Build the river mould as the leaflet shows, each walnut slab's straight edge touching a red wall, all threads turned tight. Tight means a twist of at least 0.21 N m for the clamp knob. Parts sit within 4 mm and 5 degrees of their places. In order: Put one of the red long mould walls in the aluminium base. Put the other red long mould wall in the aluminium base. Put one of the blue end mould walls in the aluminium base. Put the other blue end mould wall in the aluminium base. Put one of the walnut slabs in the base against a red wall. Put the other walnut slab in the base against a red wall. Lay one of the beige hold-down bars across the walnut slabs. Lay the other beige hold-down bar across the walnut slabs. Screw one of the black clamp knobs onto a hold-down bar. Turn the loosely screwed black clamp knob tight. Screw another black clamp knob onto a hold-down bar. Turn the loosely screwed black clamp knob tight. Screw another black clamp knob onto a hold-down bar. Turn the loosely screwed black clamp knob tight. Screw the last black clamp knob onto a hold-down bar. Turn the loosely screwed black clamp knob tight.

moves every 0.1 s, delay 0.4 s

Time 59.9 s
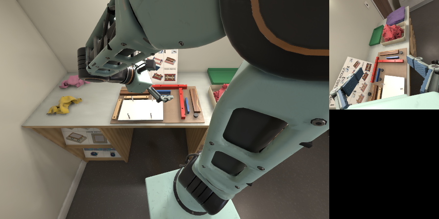C550 R501581355560559554538538416138e523497273

hold
B500501500
B501504500
B502507500
B504511500
B505515499
B506518499
B507521499
B508525499
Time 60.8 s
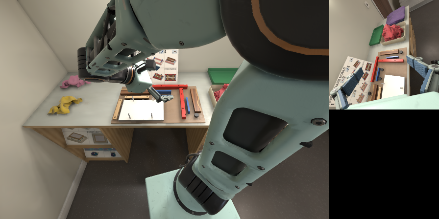C550 R501581355560559554538538416138e523497274

B508527499
B509529499
B510531499
B511534499
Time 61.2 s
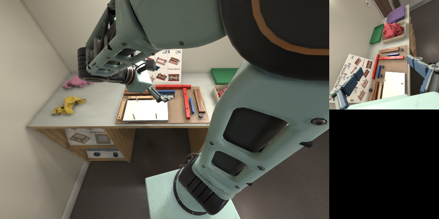C550 R501581355560559554538538416138e521497274

B511535499
B511536499
B511537499
B512538498
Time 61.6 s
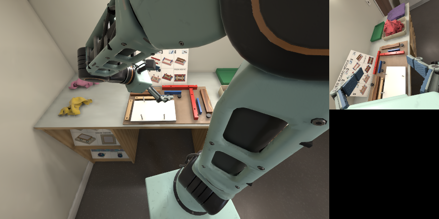C550 R501581355560559554538538416138e523497274

B512538498
B512538499
B512538499
B512536499
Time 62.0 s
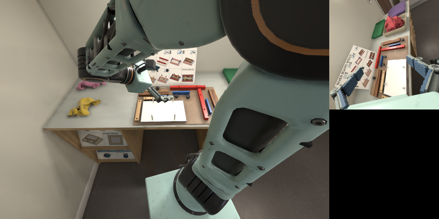C550 R501581355560559554538538416138e520497274

B511535499
B511534499
B510532499
B509530499
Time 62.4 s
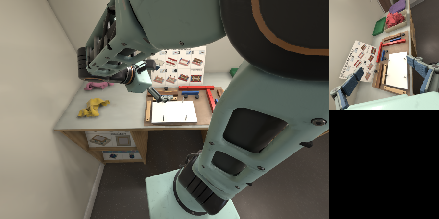C550 R501581355560559554538538416138e523497274

B508527499
B508524499
B507521499
B506518499
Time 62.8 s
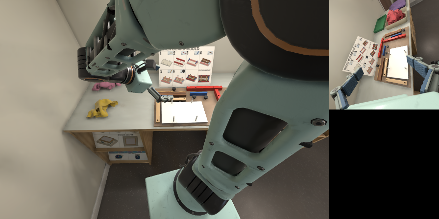C550 R501581355560559554538538416138e523497273

B505515499
B504512500
B502508500
B501504500
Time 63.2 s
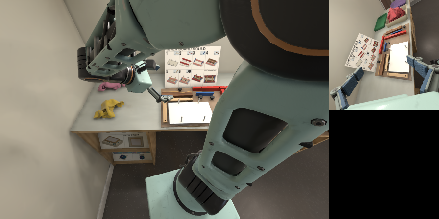C550 R501581355560559554538538416138e522497273

hold
hold
hold
hold
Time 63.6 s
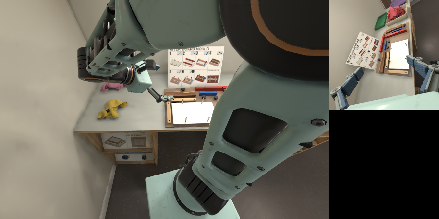C550 R501581355560559554538538416138e523497273

hold
hold
R500500501
R500500503500499500500
R500501505499498500500
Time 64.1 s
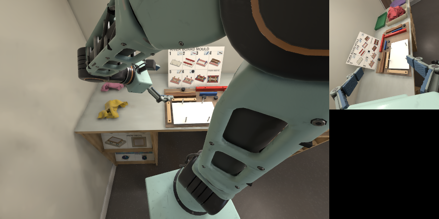C550 R501581355560559554538538416138e523497273

R501501507499498500500
R501500508499498500500
R500501510499497500500
R501502512499496500500
R501501513499495500500
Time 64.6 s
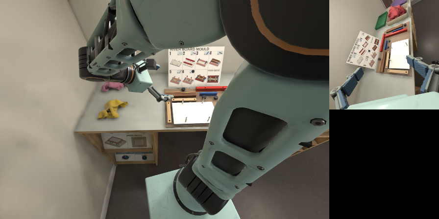C550 R501581356559560554539538416138e523497273

R502501515498495500500
R502501517498495499500e492500494
R501501518499494499500
R504502521498493499500
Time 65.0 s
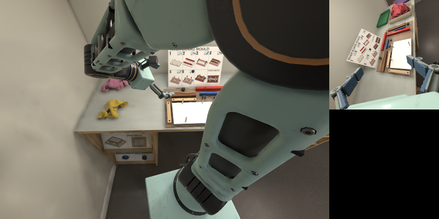C550 R501581360557561555542536417138e521497272

R504502522498492498500
R504501521498492498500e496500501
R505501522498492498500e498500504
R507502524498491498500e498500504
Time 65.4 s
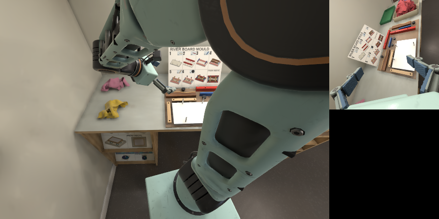C550 R502581367553562558549533420138e520497272

R507502525498490497500e496501504
R508502525498490496500e496501505
R510503526498490496500e496502506
R511504525497489496500e496501507
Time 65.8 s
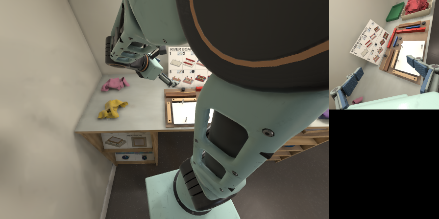C550 R504582377548562562559529425138e517498272

R512505525497489495500e496501509
R514505525497489494500e497502510
R515506525497488494500e498502510
R516507524497488494500e498502512
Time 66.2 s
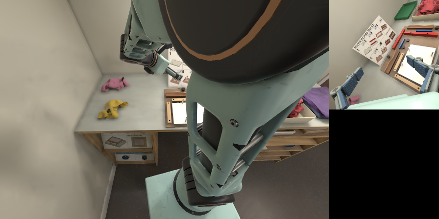C550 R507583387543562565570523432138e514498274

R518508523497488495500e499502513
R520509523497488495500e499502514
R523509522497488494500e500503516
R526510522498489494500e501504518
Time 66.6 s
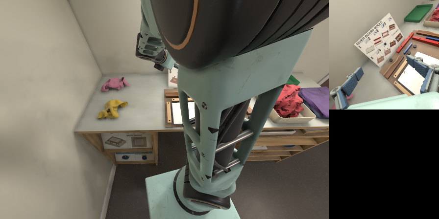C550 R514586399536562569583512445138e512499278

R531511522498491495500e501505520
R536512521498492496500e502506522
R541513519498492496500e504506524
R545515516498493496500e506507526
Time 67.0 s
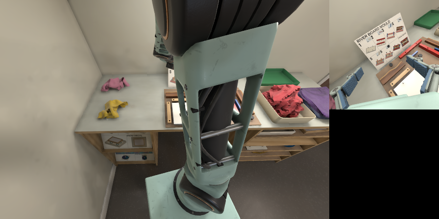C550 R522590410529563572592502461138e511501285

R549516513498494497500
R550517510498495498500
R551519506498495498500
R550520502497495499500
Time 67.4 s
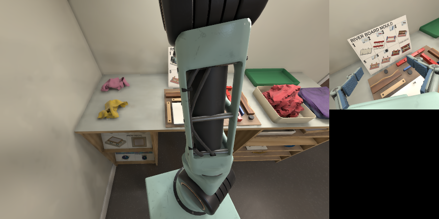C550 R535595418525563573596495472138e512503295

R549520497497496500500e521510523
R548521493498496500500e523510520
R545521490498495500500e524511519
R542521488498496501500e525511516
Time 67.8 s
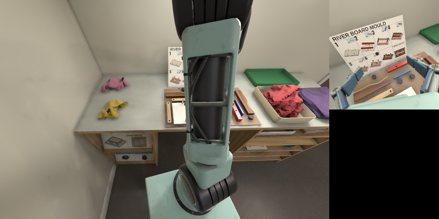C550 R559603424521565573598489482138e517507307

R541520485498497502500e527511514
R538520483498497502500e527510512
R534518481498496502500e526510509
R532518480499497502500e526510507
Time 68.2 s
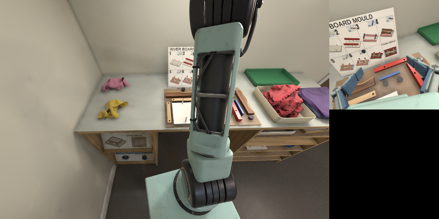C550 R578612422516568572599489488138e526512317

R529517480499498503500e526510506
R526514481499498503500e524509504
R523513480500498502500e523508502
R521513480500498502500e521508501
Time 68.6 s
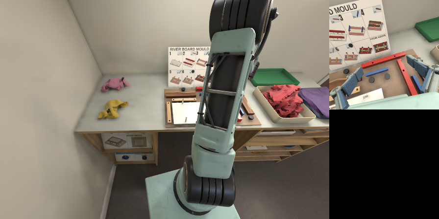C550 R595621416510570570599491495138e538517322

R518511483500498503500e519507500
R515509485
R513508486500499502500
R510506488500499502500
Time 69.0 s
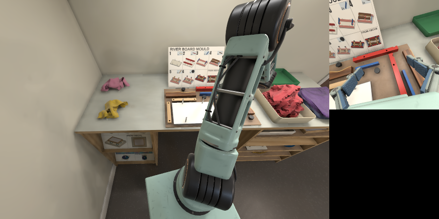C550 R609628406504571570600495499138e549521324

R508505490
R506504492500499501500
R504502495
R502501498
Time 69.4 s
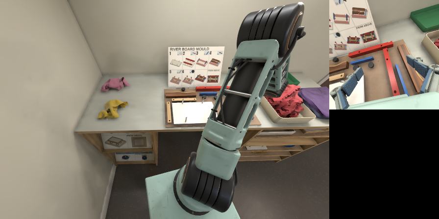C550 R615632400500571570600498501138e557524324

hold
hold
R500507501500500500460
R500515501501501500460
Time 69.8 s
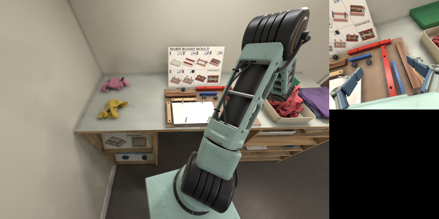C550 R619634396498571570600501503138e560525324

R500522502501501500460
R500524502500501500460
R499521502500500500460
R499515501500500499460
